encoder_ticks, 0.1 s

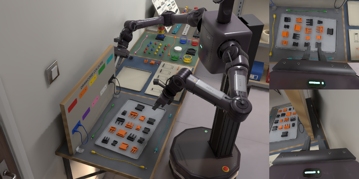R joints 47 57 -45 87 -54 6 58, 621 -227 147, 47 60 -65, 76 -65 -5, 24. L joints 42 68 -40 126 -73 -17 98, 463 203 157, 40 -29 -87, -59 -81 0, 24. Torso joints 738. Base. Camera 816 1412 1276, -15 -77 -63, -98 20 0
2582,2701,1535,3041,1437,2119,2705,24,2531,2820,1589,3480,1216,1853,3165,24,738,0,0,2048

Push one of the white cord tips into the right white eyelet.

2538,2697,1566,3033,1462,2143,2785,64,2531,2820,1589,3480,1216,1853,3166,24,738,0,0,2048
